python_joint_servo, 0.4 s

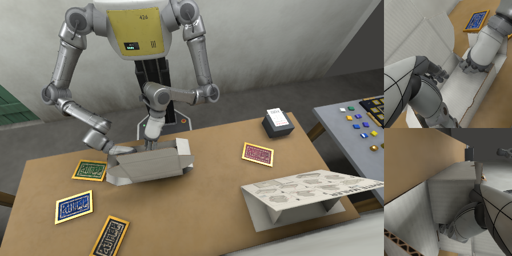R joints 24 41 -46 107 59 -32 -75, 622 -102 23, 71 22 -67, -25 97 6, 0, tips 17 44 134, 24 60 136, 6 56 135, -11 54 131. L joints 33 17 -43 121 21 -101 40, 541 17 140, -10 2 -99, -90 42 10, 99, tips 9 5 134, 25 -110 136, 6 -110 136, -11 -110 132. Torso joints 834. Base. Camera 983 130 877, -55 8 -83, 14 99 0
right.servo_j([0.416, 0.714, -0.811, 1.867, 1.032, -0.562, -1.312])
right.gripper.move(0.000)
right.move_thumb(0.017, 0.044, 0.134)
right.move_index(0.024, 0.060, 0.136)
right.move_middle(0.006, 0.056, 0.135)
right.move_ring(-0.011, 0.054, 0.131)
left.servo_j([0.578, 0.295, -0.750, 2.112, 0.373, -1.760, 0.691])
left.gripper.move(0.099)
left.move_thumb(0.009, 0.005, 0.134)
left.move_index(0.025, -0.110, 0.136)
left.move_middle(0.006, -0.110, 0.136)
left.move_ring(-0.011, -0.110, 0.132)
torso.move(0.834)
base.move(0.000, 0.000, 0.000)

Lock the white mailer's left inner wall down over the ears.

right.servo_j([0.400, 0.710, -0.825, 1.844, 1.039, -0.510, -1.372])
right.move_thumb(0.018, 0.055, 0.130)
right.move_index(0.023, 0.052, 0.133)
right.move_middle(0.006, 0.054, 0.134)
right.move_ring(-0.011, 0.052, 0.130)
left.servo_j([0.472, 0.437, -0.659, 2.214, 0.437, -1.454, 0.492])
left.gripper.move(0.098)
left.move_thumb(0.009, 0.007, 0.133)
left.move_index(0.025, -0.109, 0.136)
left.move_middle(0.006, -0.109, 0.136)
left.move_ring(-0.011, -0.111, 0.132)
torso.move(0.832)
